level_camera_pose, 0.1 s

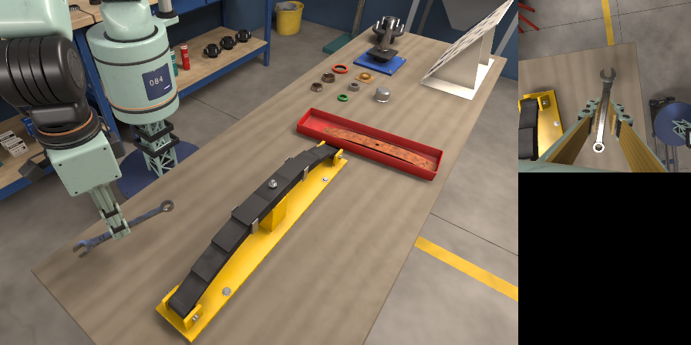R -283 553 398, 0 100 0, -58 0 82, 17. Camera 645, 1 71 71, 100 -2 0
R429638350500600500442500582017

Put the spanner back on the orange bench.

R424642350500600500430500572000
